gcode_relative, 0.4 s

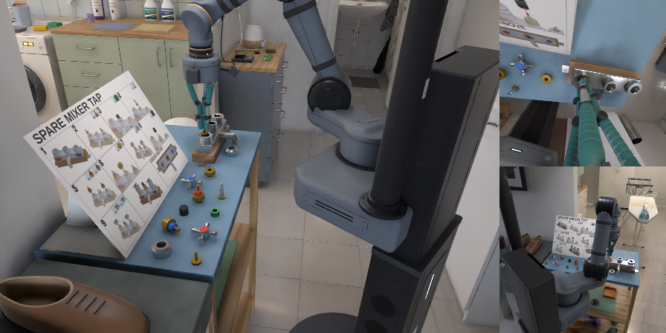R 510 120 107, 1 0 -100, 100 -4 1, 4. Base. Camera -286 796 563, 58 -64 -50, -73 -68 2

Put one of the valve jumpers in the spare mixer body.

G91 G1 X0.1 Y-0.3 Z-11.9 A0.0 B0.0 C0.0 S0.0
